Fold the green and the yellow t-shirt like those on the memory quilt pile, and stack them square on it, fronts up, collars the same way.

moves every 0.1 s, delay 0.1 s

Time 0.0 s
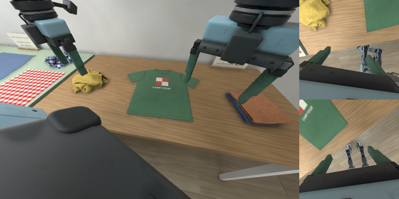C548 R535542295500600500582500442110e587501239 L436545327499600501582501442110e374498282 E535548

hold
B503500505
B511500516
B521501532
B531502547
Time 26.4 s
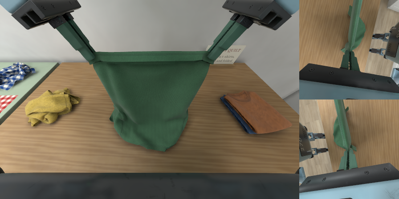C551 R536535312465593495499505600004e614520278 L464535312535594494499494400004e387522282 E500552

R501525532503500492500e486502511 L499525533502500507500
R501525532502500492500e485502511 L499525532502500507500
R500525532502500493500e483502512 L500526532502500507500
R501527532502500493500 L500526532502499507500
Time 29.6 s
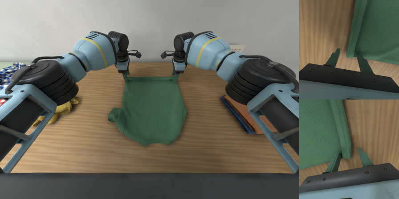C551 R538604374500600508500492600061e570545299 L464603375500600508499508400061e432545300 E500552

R501493506504500500507 L500493505504500500507
R500494505503500500500 L500495504503500499500
R499496503502500500500 L500497503
R500498502 L499498501501500500500
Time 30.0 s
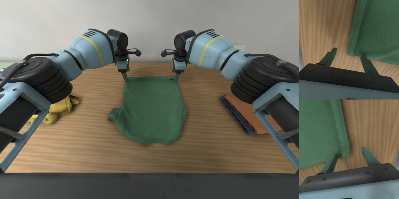C551 R538601376500599513500487599075e571544299 L464601376500599513499513401075e430544300 E500552

hold
L500500500
hold
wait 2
R499502500501500500500 L501502500
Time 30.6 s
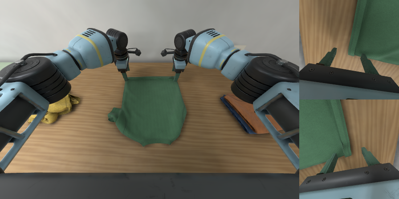C551 R538601376500599514500486599075e571543299 L464601377500599514499514401075e429544300 E500552

R497503500502500500500 L503504501501499500500
R496506502503500500500 L505507502503499500500
R495506504504500501500 L505508504504500500500
R496504507504500501500 L503505507504500500500
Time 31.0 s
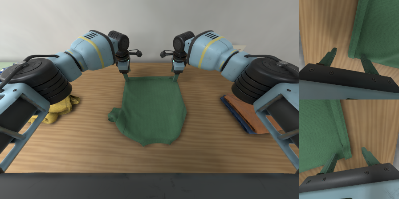C551 R536603377500598518500482598075e572545299 L465603378500598518500518402075e430545300 E500552

R498501509505500500500 L503501509505500500500
R498499511505500500500 L502498511505500500500
R500498513505500500500 L501498513505500500500
R500498514505500500500 L501498514505500500500
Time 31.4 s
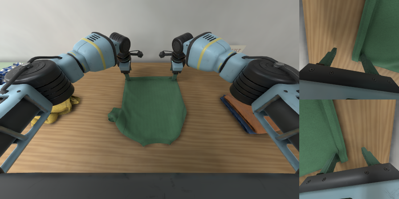C551 R535603382499597525500475597075e570545299 L466603382500597525500525403075e432546300 E500552

R500499513505500500500 L500499513505500500500
R499499512505500500500 L500498512505500500500
R500499510505500500500 L500498511505500500500
R500499510505500500500e498497500 L500499510505500500500
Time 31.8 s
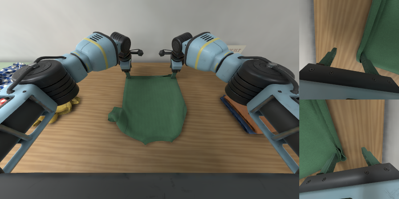C551 R535602387499595532500468595075e568546299 L466602388500595532500532405075e435546300 E500552

R500499510505500500500 L500499510506500500500
R499497510505500500500 L500498510506500500500
R500498510505500500500 L500498510505500500500
R501498511506500500500 L501498511505500500500
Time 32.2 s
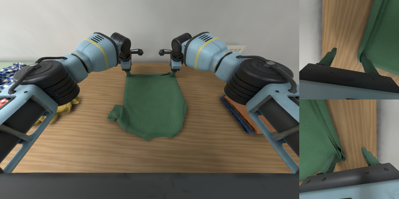C551 R535601391499592539500461592075e566545299 L466602392500592539500539408075e435546300 E500552

R501498511505500499500 L500498512505500500500
R500497509504500500500 L500497509504500500500
R499496506504500500500 L500496506503500500500
R500493504 L500493503503500500500
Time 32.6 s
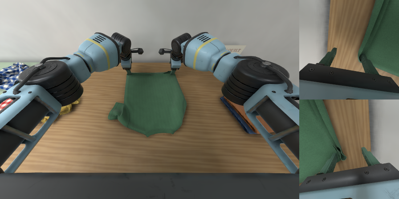C551 R535600395499590544500456590075e565545299 L466601395500590544500544410075e437546300 E500552

R501491502 L500491502
R500489501501500500500 L498489501
R501487500 L500487500
R501485500 L499485500501500500500
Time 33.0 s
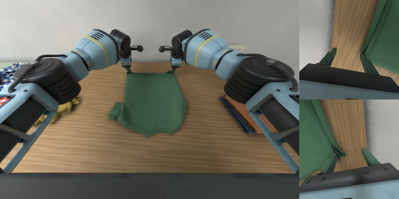C551 R535595396500589547500453589075e566543299 L466596396500589546500546411075e436544300 E500552

R501485500 L500485500
R501488500 L499488500
R501492500501500500500 L499492500
R500496500
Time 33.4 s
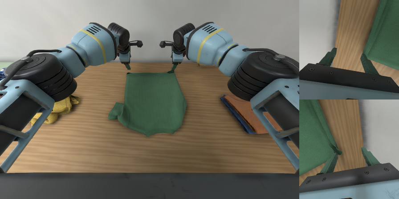C551 R536590396500588547500453588075e568540299 L466590396500588547500547412075e435542300 E500552

L500499500
hold
hold
R501499497499502501500 L499499497499500500497
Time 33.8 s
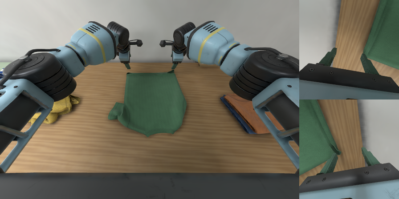C551 R536590396500588547500453588075e568540299 L466590396500588547500547412075e435542300 E500552

R501497492498505502496 L497497492498500500493e489494500
R502493485496509503500 L494493485496499500500
R502490478494512504496 L492490478495499500494
R503489475494514505500 L491489474494499500500
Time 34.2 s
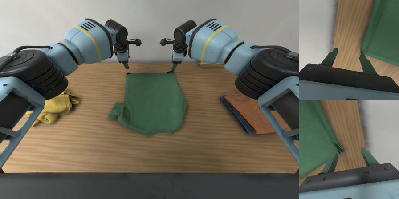C551 R536587390501591542513458590067e573538299 L463588390500591542501542409062e427539300 E500552

R503489474493514506497e519489497 L491490473493499499495
R502491474493514506500e517488496 L491490474493499499500
R501492474493514506497 L491491474493499500494
R500493474493514506500 L492493473493500500500
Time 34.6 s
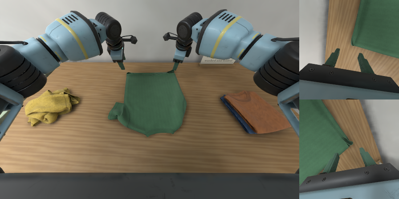C551 R537583378501594533536468588061e581534297 L460583379500594534502534406051e416536297 E500552

R501497473493515506497 L492497473492499500497e482495494
R501498474494516504500 L493498474494498499500e482493494
R500499474495516503500 L493499474495498499497e480498493
R499500474497516503500 L493500474496498500500e480500492
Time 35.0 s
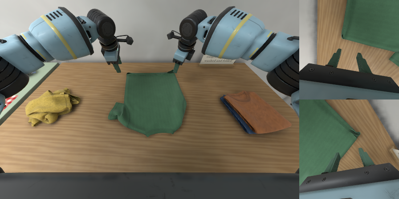C551 R537582367502597525557479579058e588533295 L456582367500597526505526403045e407534295 E500552

R500502474497516503497 L493502474496498500497
R500498476497516502500 L494498475496498499500
R501501475497516502500 L493501474496497500500
R500501474497516502500 L493500474497497500500
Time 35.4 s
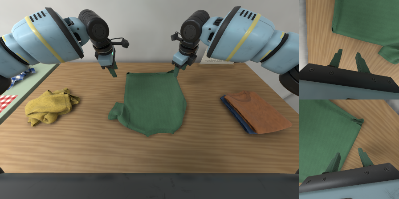C551 R537582356504598521576484563055e593532293 L453582356499598520508520402042e399534291 E500552

R500502474497517502496e511499495 L494500474496497500495
R499502474497517503500e509497496 L494500474496497500500
R500502474497517502500 L494500475496498500497
R500502475497516502500 L494499475497498499500
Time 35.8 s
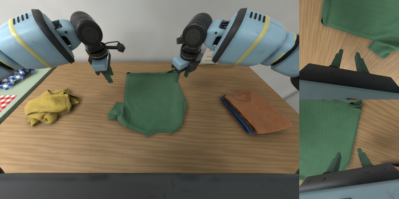C551 R537582344505599516590489543051e598532291 L451581345499599516512516402034e392534287 E500552

R499503475497516503497 L494501474497497499497e485499490
R499503474497516503500 L494501474496497500500e486497490
R500504474497517502500 L495500474496497500500
R499505474497517502500 L495500474496497500500
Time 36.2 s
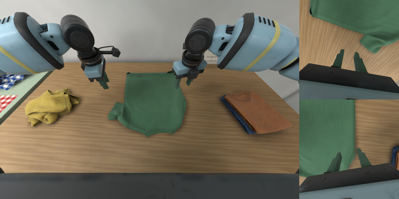C551 R537584333505599510598493519048e602533289 L448582333499599511517511402031e386534283 E500552

R499505474497516502496 L495500475497498500495
R499507474497516502500 L495500474497498500500
R499507474497517502500 L496500474496497499497
R498507474497517502500e509502495 L496500474496497499500
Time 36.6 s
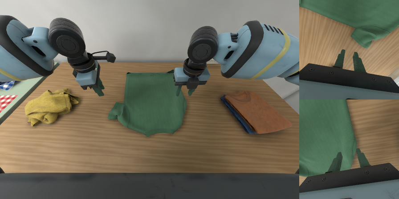C551 R537587321503600505600497494044e606535287 L447582322500600506521506402023e381535279 E500552

R498508475497516502496e506501496 L496501474496497500500
R498509475497515502500 L496500475497498500500
R498510476497515503500 L497500477497498500497
R499508482498511502500 L498501483497498500500
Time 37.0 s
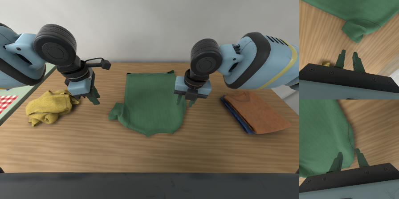C551 R536591311501600501596500471040e609537285 L445582311500600502524502403020e377535275 E500552

R499504490499507501500 L499500489
R499502496 L499500495
hold
hold
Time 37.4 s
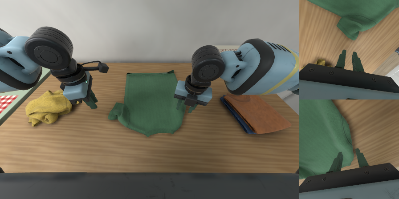C551 R535592308500600500594500465040e610538285 L444582308500600500525500403020e376535274 E500552

hold
R500504500
R500508500500500500497
R500513501
R500517502
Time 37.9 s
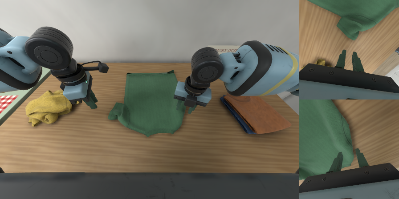C551 R535595308500600500594500465037e610540285 L444582308500600500525500403020e376535274 E500552

R500520503
R500520502
R500515502
R501509501e498502501
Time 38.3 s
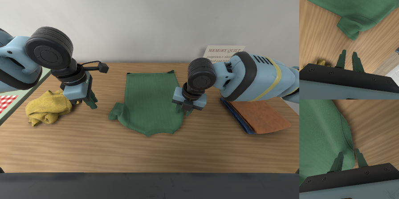C551 R535603309500600500594500465037e609544285 L444582308500600500525500403020e376535274 E500552

R500504501e499498501
hold
hold
hold
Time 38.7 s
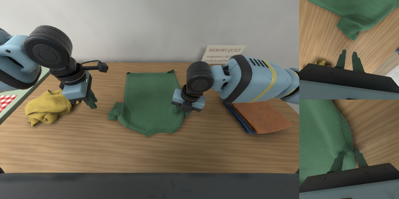C551 R535604309500600500594500465037e609543285 L444582308500600500525500403020e376535274 E500552

hold
R501502500
R500503500
R500504500
R500503500
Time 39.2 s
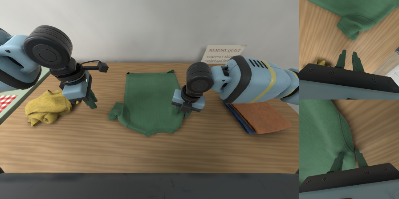C551 R535605309500600500594500465037e609543285 L444582308500600500525500403020e376535274 E500552

R500503500500500500497
R500503500
R500503500
R500503500
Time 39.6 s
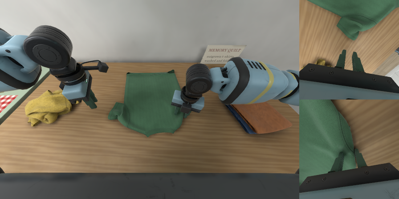C551 R535606309500600500594500465034e609544285 L444582308500600500525500403020e376535274 E500552

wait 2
R501503499499500499503
R501503499499500499495
hold
R500503500500500500500
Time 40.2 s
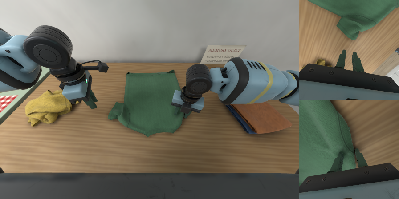C551 R536606309500600500594500465030e609544285 L444582308500600500525500403020e376535274 E500552

hold
R501502500500500499495
hold
R501503500
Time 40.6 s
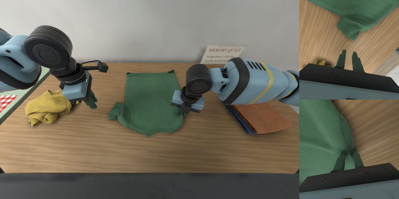C551 R535606309500600500594500465025e609544285 L444582308500600500525500403020e376535274 E500552

hold
R501503500499500500495
hold
R501503499
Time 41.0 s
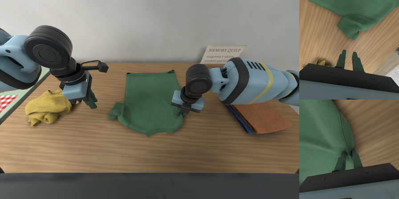C551 R535606309500600500594500465020e609544285 L444582308500600500525500403020e376535274 E500552

hold
R501503500500500499494
hold
hold
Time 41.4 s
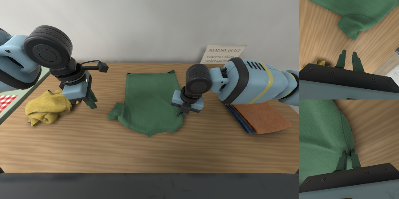C551 R535606309500600500594500465015e609544285 L444582308500600500525500403020e376535274 E500552

hold
R501503499500500500495
hold
hold
R501503500499500499500
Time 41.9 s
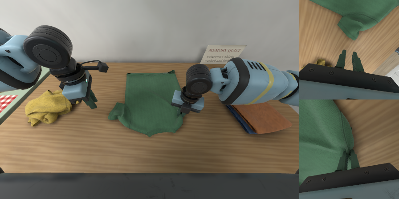C551 R535606309499600501594501465011e609544285 L444582308500600500525500403020e376535274 E500552

R501503500499500499495
R501503499499500499495
hold
R501503499500500500500
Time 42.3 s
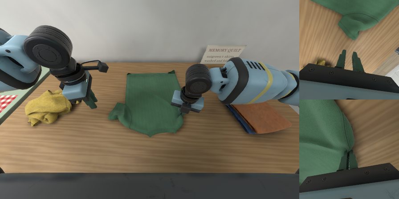C551 R535606309500600500594500465004e609544285 L444582308500600500525500403020e376535274 E500552

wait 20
R501504500
hold
R501503499
hold
hold
hold
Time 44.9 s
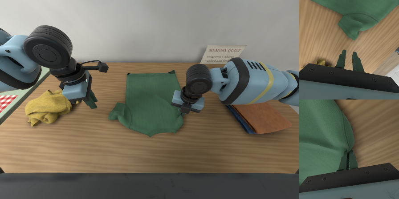C551 R535606309500600500594501465004e609544285 L444582308500600500525500403020e376535274 E500552

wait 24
R501498499
R501492499
R499482500
R498473500
R497468500499500499500
